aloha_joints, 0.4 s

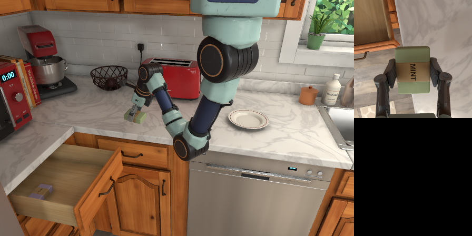R joints 39 14 121 10 -111 152, 376 -262 266, 41 -14 -90, -13 -99 9, 54. Torso joints 400. Camera -15 637 800, 19 -85 -50, -98 -22 1
[0.689, 0.249, 2.111, 0.168, -1.931, 2.661, 0.56, 0.400]

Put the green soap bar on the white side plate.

[0.919, 0.133, 2.281, 0.164, -1.930, 2.685, 0.46, 0.400]
